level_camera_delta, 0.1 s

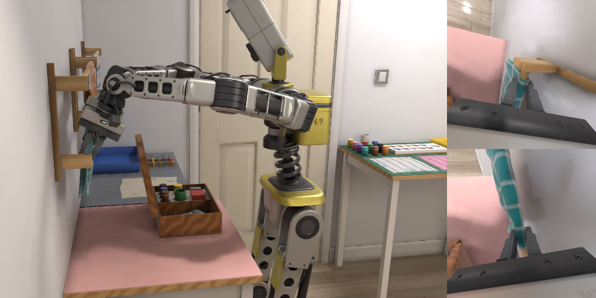R -398 353 1440, -41 88 -25, -87 -46 -19, 18. L -358 352 1254, -45 89 -8, -87 -46 -19, 18. Base. Camera 716, 0 25 97, 100 -2 0

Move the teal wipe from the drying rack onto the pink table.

R499494501499500501496 L501493501500500501496 B500500500
